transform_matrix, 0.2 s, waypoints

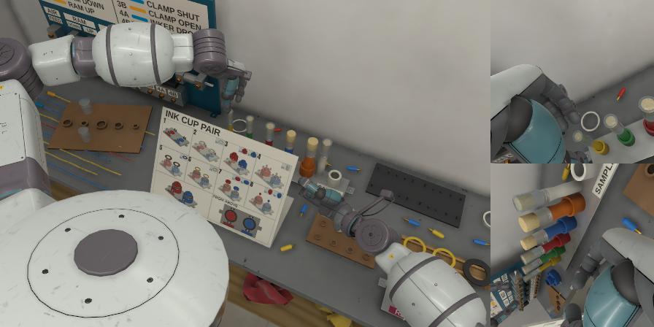R 630 4 188, -2 97 26, 44 24 -86, 11, tips 24 36 133, 26 80 136, 9 55 93. L 735 291 236, -12 0 -99, -96 -23 12, 39, tips 21 -28 153, 34 -88 154, 9 -88 155. Base. Camera 40 -209 1059, 51 33 -80, 55 -84 1
right matrix: 0.896 0.444 -0.019 0.630 -0.098 0.239 0.966 0.004 0.434 -0.864 0.257 0.188; gripper: 0.011; thumb: 0.024 0.036 0.133; index: 0.026 0.080 0.136; middle: 0.009 0.055 0.093
left matrix: 0.233 -0.965 -0.121 0.735 -0.972 -0.234 -0.003 0.291 -0.025 0.118 -0.993 0.236; gripper: 0.039; thumb: 0.021 -0.028 0.153; index: 0.034 -0.088 0.154; middle: 0.009 -0.088 0.155
base: 0.000 0.000 0.000

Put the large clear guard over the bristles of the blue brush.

right matrix: 0.896 0.444 -0.018 0.631 -0.098 0.238 0.966 0.004 0.434 -0.864 0.257 0.190; index: 0.026 0.080 0.135
left matrix: 0.318 -0.915 -0.249 0.711 -0.944 -0.329 0.003 0.336 -0.085 0.234 -0.969 0.228; thumb: 0.022 -0.028 0.153; index: 0.034 -0.087 0.155
